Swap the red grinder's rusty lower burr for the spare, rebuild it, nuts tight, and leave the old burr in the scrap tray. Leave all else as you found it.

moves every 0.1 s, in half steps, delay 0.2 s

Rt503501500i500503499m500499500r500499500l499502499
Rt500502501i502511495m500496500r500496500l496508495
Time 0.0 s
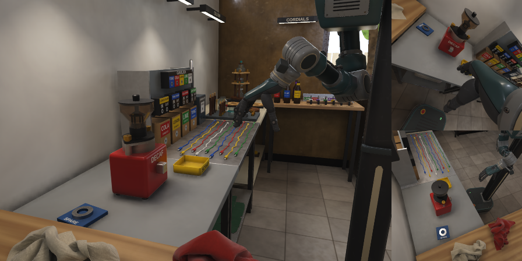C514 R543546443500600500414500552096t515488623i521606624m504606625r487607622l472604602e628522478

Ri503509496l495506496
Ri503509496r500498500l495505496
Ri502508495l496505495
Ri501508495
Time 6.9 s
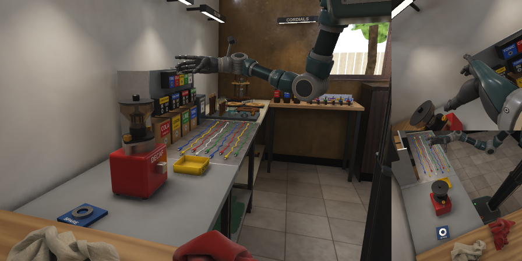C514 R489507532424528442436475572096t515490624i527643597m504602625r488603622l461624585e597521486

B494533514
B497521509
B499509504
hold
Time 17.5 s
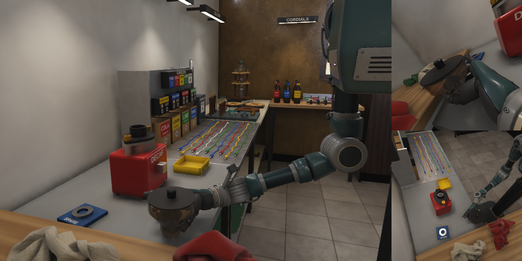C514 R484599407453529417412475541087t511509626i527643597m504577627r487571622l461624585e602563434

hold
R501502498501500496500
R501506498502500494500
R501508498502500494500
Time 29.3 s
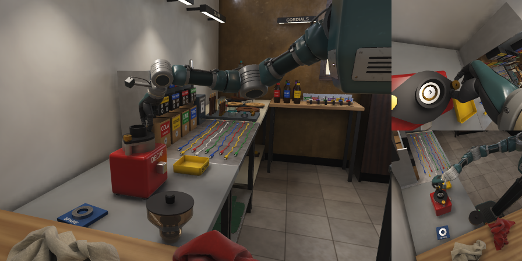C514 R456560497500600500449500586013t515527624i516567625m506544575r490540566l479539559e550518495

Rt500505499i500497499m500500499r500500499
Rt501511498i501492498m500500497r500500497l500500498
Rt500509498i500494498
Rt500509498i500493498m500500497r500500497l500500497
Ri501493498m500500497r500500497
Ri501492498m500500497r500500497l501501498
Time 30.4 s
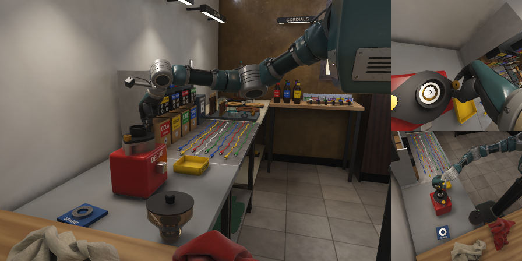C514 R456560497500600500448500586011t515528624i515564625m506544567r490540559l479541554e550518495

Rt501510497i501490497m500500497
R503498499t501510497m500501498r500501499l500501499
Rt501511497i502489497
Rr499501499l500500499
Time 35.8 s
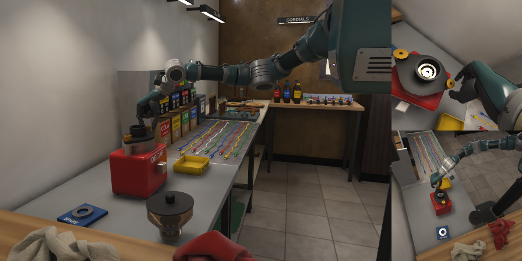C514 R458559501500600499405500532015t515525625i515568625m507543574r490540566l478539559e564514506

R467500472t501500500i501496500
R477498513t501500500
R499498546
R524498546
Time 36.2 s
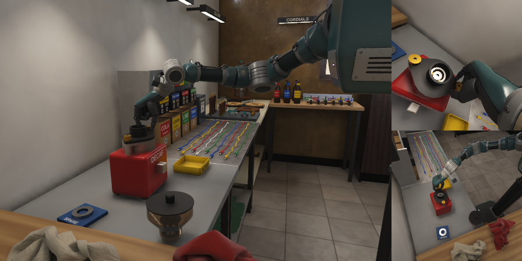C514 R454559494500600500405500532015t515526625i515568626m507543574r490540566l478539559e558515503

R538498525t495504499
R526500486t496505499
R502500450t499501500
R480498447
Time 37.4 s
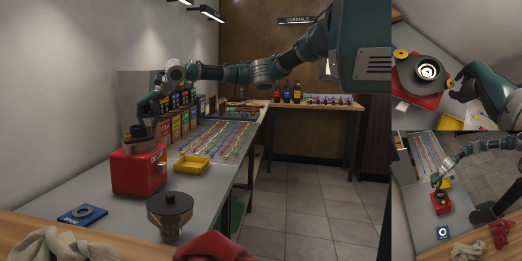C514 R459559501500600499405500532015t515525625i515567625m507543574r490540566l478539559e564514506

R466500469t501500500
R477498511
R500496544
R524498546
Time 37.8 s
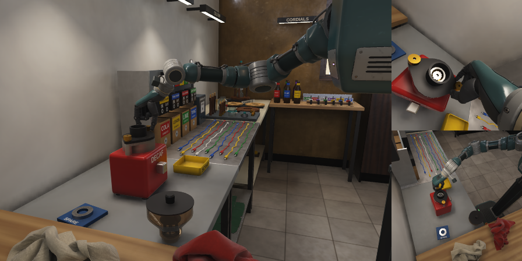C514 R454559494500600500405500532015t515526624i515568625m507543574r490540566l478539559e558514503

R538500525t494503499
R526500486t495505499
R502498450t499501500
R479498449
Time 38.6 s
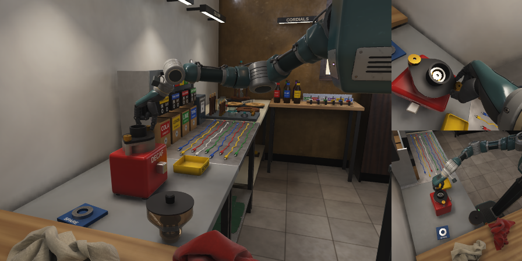C514 R454559494500600500405500532015t515526624i515568625m507543574r490540566l478539559e558515503

R538500525e533494522
R526500486t496505499e519496513
R504498451t499501500
R479496449
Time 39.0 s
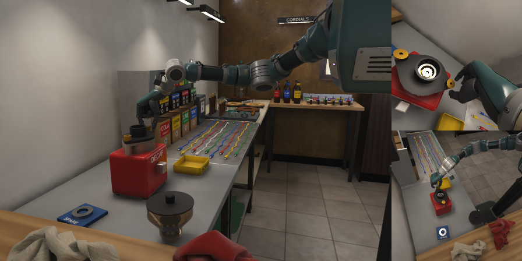C514 R458559501500600500405500532015t515525625i515568625m507543574r490540566l478539559e564514506

R466498469t501500500
R477498511t501500500
R502498545
R524500546
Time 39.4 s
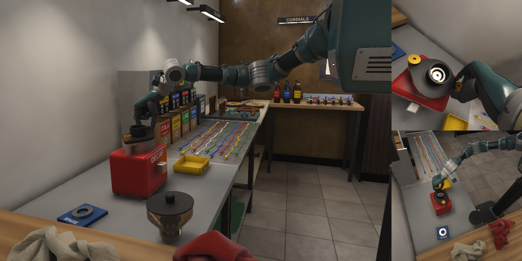C514 R454558494500600500405500532015t515526625i515568625m507543574r490540566l478539559e558514503

R538500525t495503499
R526500486t496504499
R502498450t499501500
R479498449
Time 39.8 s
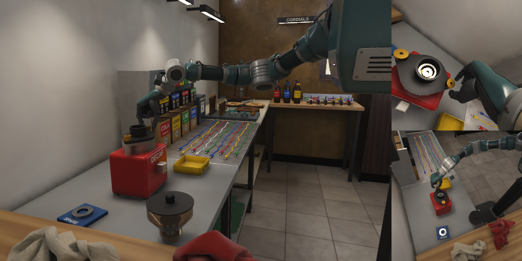C514 R459559501500600499405500532015t515525624i515568625m507543574r490540566l478539559e564514506

R466498469
R477498511i501496499
R499498546
R524498546
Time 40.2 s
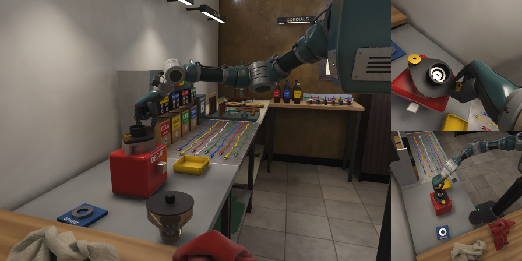C514 R454559494500600500405500532015t514526625i515568625m507543574r490540566l478539559e558515503

R538500525
R526500486t497505499i500501501
R502498450t500501499e491502495
R480498447
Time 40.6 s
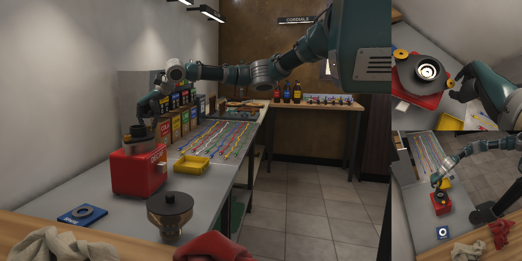C514 R459559501500600500405500532015t515525625i515567625m507543574r490540566l478539559e564514506

R468500470i501497499
R477498511i500496499
R499498546
R524498548
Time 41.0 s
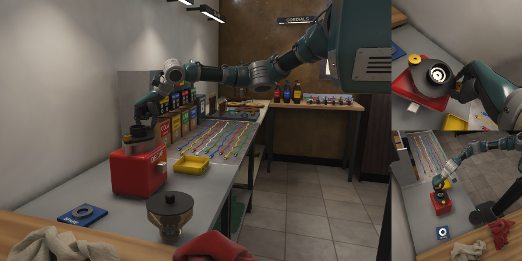C514 R454559494500600500405500532015t515526624i515568625m507543574r490540566l478539559e558514503

R538498525t495503500
R532500500t496505500
R516498491t499501500
R504498493
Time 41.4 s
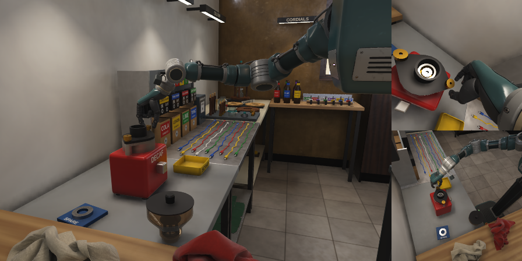C514 R458558501500600499405500532016t515525624i515568625m507543574r490540566l478539559e563514506

hold
Rt501500500
hold
R500498494
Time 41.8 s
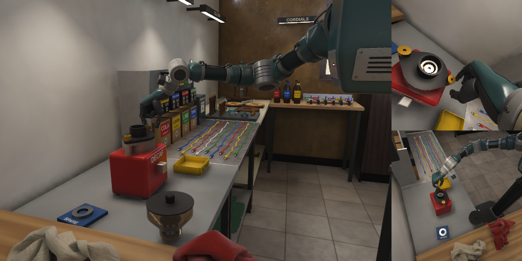C514 R459558500500600500405500532015t515526624i515567625m507543574r490540566l478539559e564514507

R491498470
R481498449
R471500461i501499500
R470500490i501496499
R488496530
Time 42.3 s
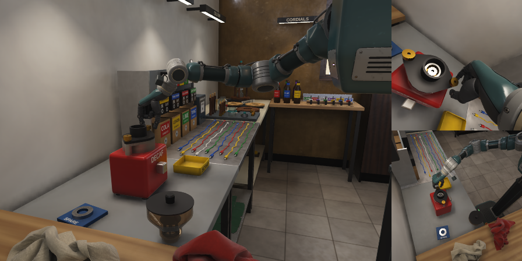C514 R457559494500600500405500532016t515526624i514570626m507543574r490540566l478539559e560515504

R512496551
R531498538e529492520
R535500508t495505499e530494518
R516500465
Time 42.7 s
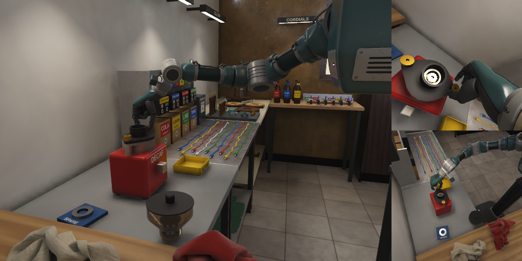C514 R455558500500600500405500532018t518522625i515567625m507543574r490540566l478539559e562514505

R491498444
R472498459t500500501
R468498487
R488496530i500498500
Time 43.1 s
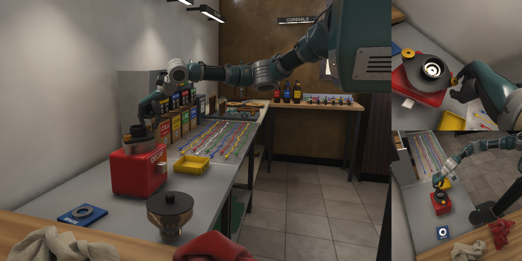C514 R458558496500600500405500533016t515526624i514572625m507543574r490540566l478539559e562514505

R512498551
R531500538t498501499
R535500508t495505498
R516500465
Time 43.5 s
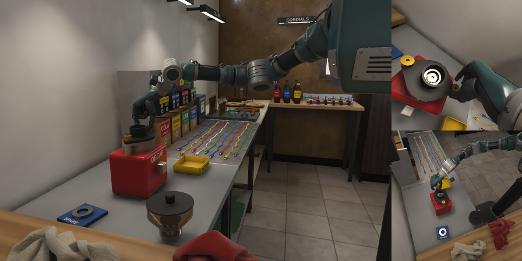C514 R455558500500600500405500532018t518522626i515568625m507543574r490540566l478539559e562514505

R491498444t500501500
R472500459t500499500i500499500
R468500487
R487496532
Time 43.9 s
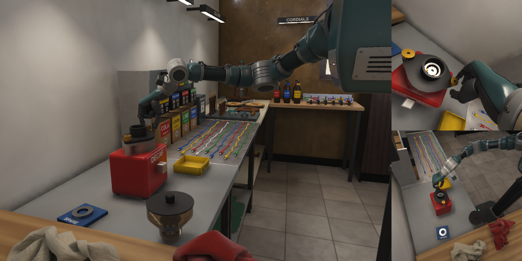C514 R457558494500600500405500532016t515526624i514571626m507543574r490540566l478539559e560515504

R510496552
R522498535t498502500e520490517
R518500504t496506500
R507500479t499503500
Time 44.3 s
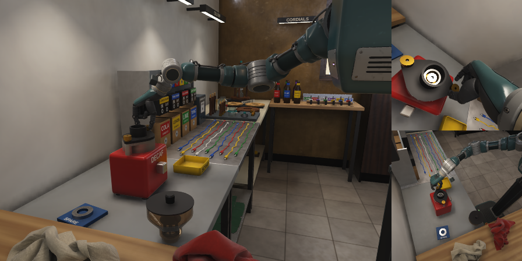C514 R455558500500600500405500532019t516522625i515568625m507543574r490540566l478539559e561514505

R499502477
R498500482t500499500
hold
hold
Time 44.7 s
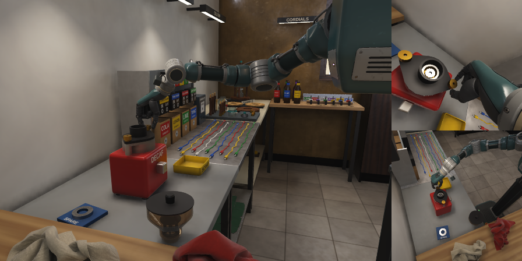C514 R456559498500600500405500532014t514527625i515568625m507543574r490540566l478539559e561514505

hold
Rt501506500i501495500
hold
Ri500495500
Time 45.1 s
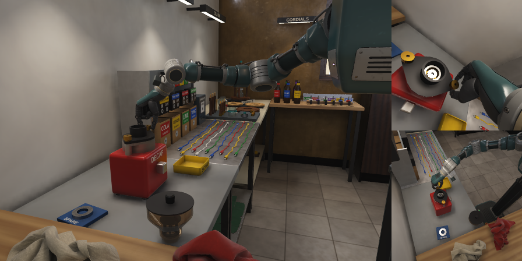C514 R456559497500600500405500532015t514525625i515568625m507543574r490540566l478539559e561514505

Rt500503499i500497499
Rt501509497i501491497m500500498r500500498l501500499
Rt501514496i502486496m500500497r500500497l501500497
Rt501514496i502486496m500500497
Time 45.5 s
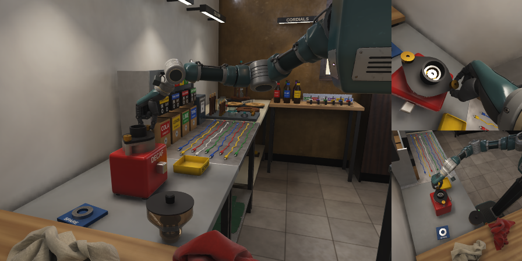C514 R456559497500600500405500532011t515529625i515565626m507543574r490540566l478539559e561514505

Rt501515496m500500497r500500497
Rm500500497r500500497l500500498
Rm500500497l500500498
Rm500500497r500500497l500501498
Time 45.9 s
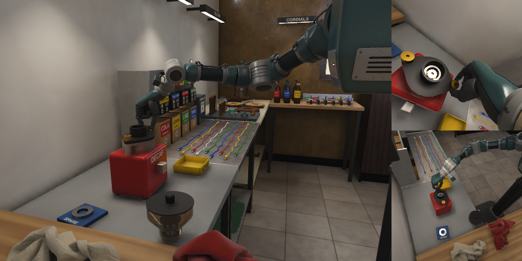C514 R456559497500600500405500532009t515530624i515564625m507544571r490540563l479540556e561514505

R501498496502480501500
R501498496502446501500i502486496m500500497r500501497l500501498
R501498498500420500500e502476513
R501496498500412500500m500500497l500501498
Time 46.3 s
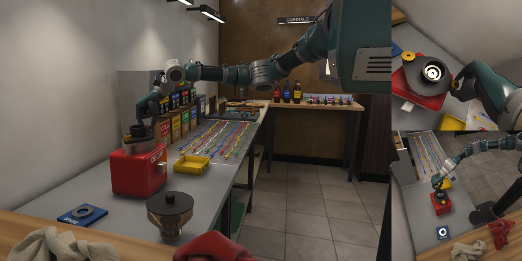C514 R456559497500600500404500527009t515530624i515564625m507544567r490540559l479540554e561514505

R501494498502422501500t501514496m500501498r499501499l500501498
R501494496499454502500
R501492496499484502500
Rr500501499
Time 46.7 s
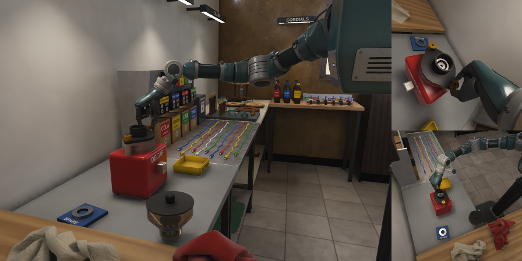C514 R456559497501600500404501471009t515530624i515564625m507544564r490541557l478542552e560510506

hold
hold
R508480496
R519466494500504500500
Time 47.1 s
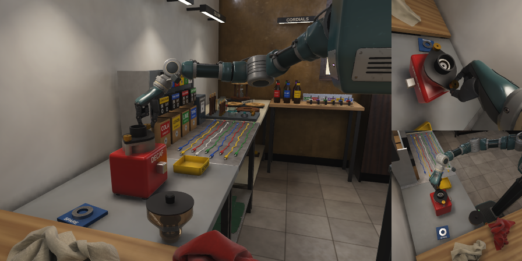C514 R456558497500600500407500464010t515530624i515564625m507545563r490542556l478542551e559510506

R549478487500508500500
R579506478501512498500
R595530475501512498500e588502532
R593542474500512500500e588498528
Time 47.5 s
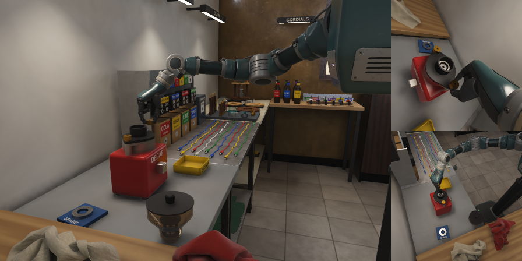C514 R463554496500600500405500468010t515530624i515564625m507545563r490542556l478542551e569509511

R591550476500510500500
R587554474500508500500
R586556476500508500500
R586560476498510499500
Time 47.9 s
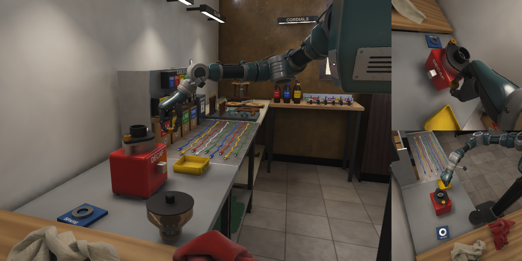C514 R480562491500600500403500475010t515530624i515564625m507545563r490542556l478542551e583509515

R581566479498510499500
R575572479501508498500
R568578481501508498500
R561582481500508500500
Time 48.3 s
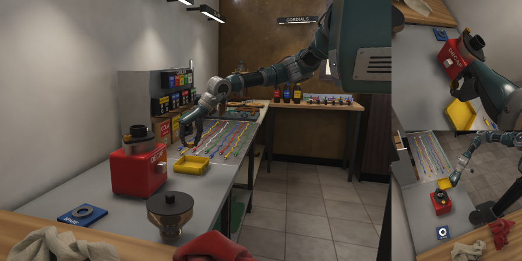C514 R499577486500600500402500482010t515530624i515564625m507545563r490542556l478542551e600509516

R551590486500506500500
R537592489500506500500
R523582493500506500500
R512566496
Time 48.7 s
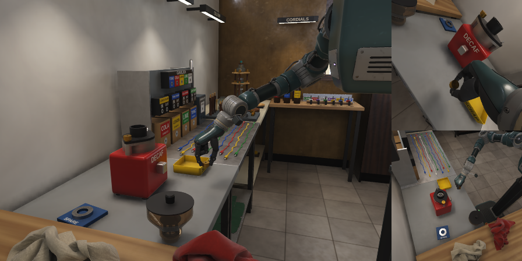C514 R511595483500600500401500487010t515530624i515564625m507545563r490542556l478542551e606515513

R505548497t500514496r500501500
R501532496
R501514496
R501504498
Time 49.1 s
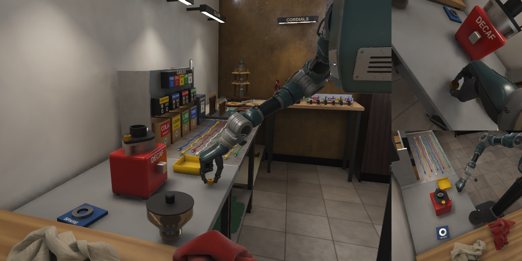C514 R514607483500600499401500489010t515530624i515564625m507545563r490543556l478542551e606520510

hold
R503504499
Rt500511497i502489497
R504500499t500504499i501496499
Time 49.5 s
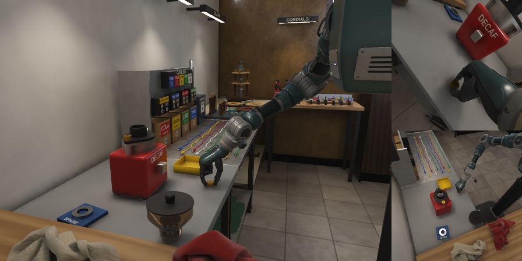C514 R513608482500600499401500489010t514530624i515564625m507545563r490543556l478542551e605521510

R503496499t500499500i500501500
Rt500499500i500501500
R501492496t500498500i500502500
R501474496502502501500t500498500i500502500
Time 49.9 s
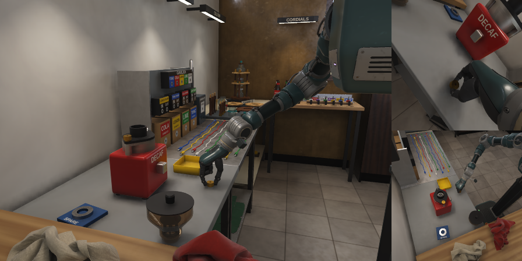C514 R513608482500600500401500489012t514528624i515565626m507545563r490543556l478542551e605521510

R499452497502504501500t501494500i500505500m500500502r500499501l500499501
R491428495500512500500t501490500i500510500m500499505r500500503
R479410493500520500500t501490500i500510500m499498507r500498506l501498505e497474514
R464402488500526500500m499499507r500499503l501499504
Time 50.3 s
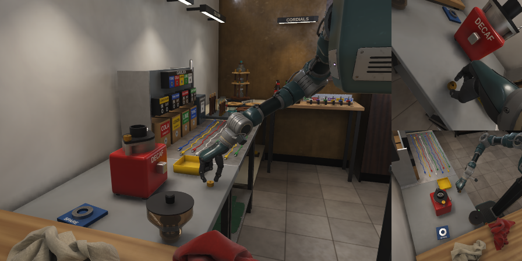C514 R513601482500600500400500492018t515524625i515569626m507545564r490543557l478541551e607518511

R449402483500530500500m499500506r500497504l501498504
R437406479498532499500r500499505l501498503
R431412479500532500500
R425416477500532500500r500500502l500500502
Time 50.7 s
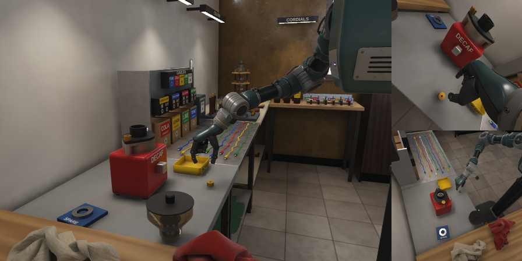C514 R504581480500600500401500511030t515516624i515578626m506543573r490540562l479539556e600518512

R422420476500532500500r500500501
R420426475501532498500
R418428474501532498500l500501501
R414430473500532500500e384500456
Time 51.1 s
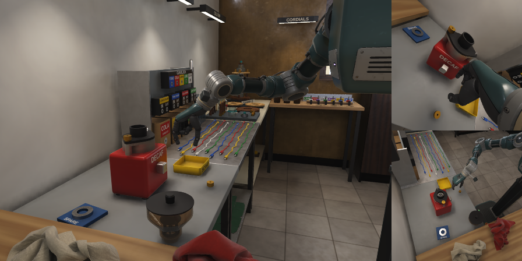C514 R488564476500600499406500534030t515516624i515578626m506543574r490540566l479538558e581525506

R412434472500534500500
R412438472500536500500
R411446470502536501500
R412458472502536501500
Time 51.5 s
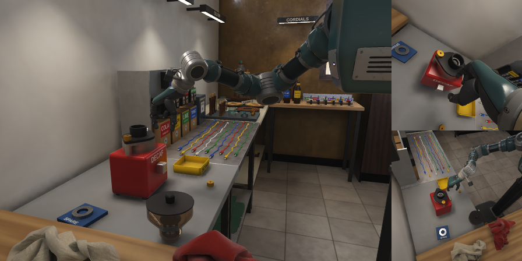C514 R469550471500600499417501556030t515516624i515578626m506543574r490540566l479539559e556524495

R420476475502538501500
R435504480500538500500
R451528483500532500500
R472540490502524501500
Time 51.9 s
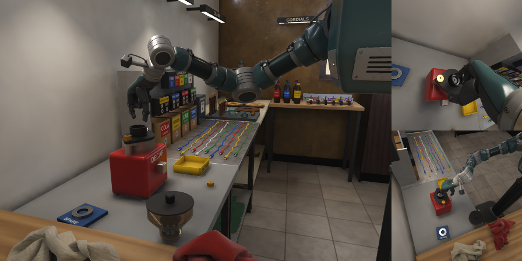C514 R451543466500600500436500577030t515516624i515578626m506543574r490540566l479539559e537519480

R489536494502514501500
R499522497
R501508496
hold
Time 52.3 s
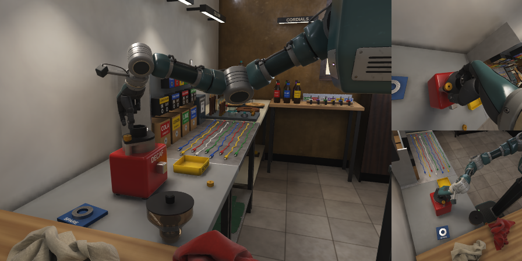C514 R445551465501600500448500585030t515515624i515578626m506543574r490540566l479539559e534520474

hold
hold
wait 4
R500518500499502502500t500505500i500495500
R500536500e504508499
